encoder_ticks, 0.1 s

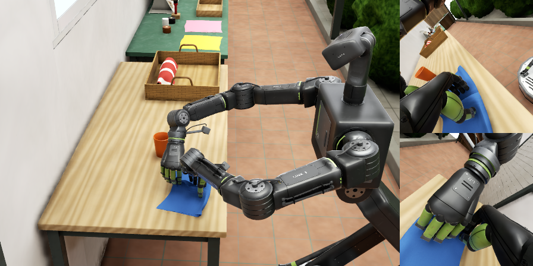R joints 77 19 -79 61 103 -63 -48, 575 -25 46, -1 0 -100, 13 99 0, 0, tips 16 33 124, 21 48 125, 5 47 125, -13 47 122, -27 49 109. L joints 78 23 -89 77 109 -57 -52, 491 -12 24, -1 -3 -100, 12 99 -3, 44, tips 15 -18 124, 21 -76 125, 4 -76 125, -13 -77 121, -27 -78 109. Torso joints 356. Base. Camera 476 1349 1061, 1 -86 -51, -100 -2 1
2925,2269,1149,2743,3219,1327,1497,0,16,33,124,21,48,125,5,47,125,-13,47,122,-27,49,109,2932,2305,1041,2929,3289,1396,1459,44,15,-18,124,21,-76,125,4,-76,125,-13,-77,121,-27,-78,109,356,0,0,2048

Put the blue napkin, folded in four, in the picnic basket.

2925,2268,1149,2743,3219,1327,1497,0,20,70,106,18,27,114,5,37,120,-13,48,122,-27,49,109,2920,2303,1040,2922,3284,1402,1451,43,15,-18,124,21,-76,125,4,-77,125,-13,-77,121,-27,-78,109,356,0,0,2048
